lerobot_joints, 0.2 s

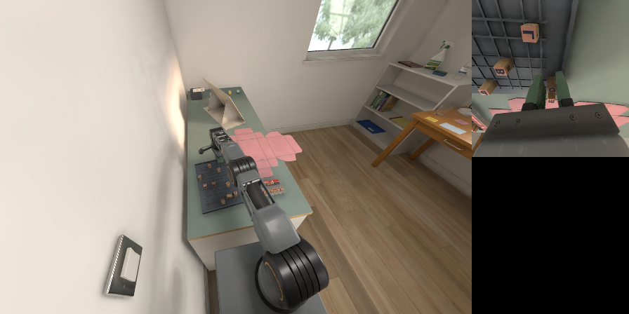R joints -10 80 28 0 72 -98, 696 116 42, 0 0 -100, 95 32 0, 21. Torso joints 517. Base. Head -11 46. Camera 19 150 746, 68 -14 -72, -20 -98 0
{"j1.pos": -10.4, "j2.pos": 80.3, "j3.pos": 27.6, "j4.pos": -0.2, "j5.pos": 72.0, "j6.pos": -98.1, "grip.pos": 22, "t1.pos": 516.8, "forward.pos": 0.0, "left.pos": 0.0, "turn_left.pos": 0.0, "pan.pos": -11.5, "tilt.pos": 45.8}

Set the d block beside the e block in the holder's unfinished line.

{"j1.pos": -10.4, "j2.pos": 81.3, "j3.pos": 26.6, "j4.pos": -0.2, "j5.pos": 71.9, "j6.pos": -98.6, "grip.pos": 10, "t1.pos": 516.9, "forward.pos": 0.0, "left.pos": 0.0, "turn_left.pos": 0.0, "pan.pos": -11.6, "tilt.pos": 45.7}
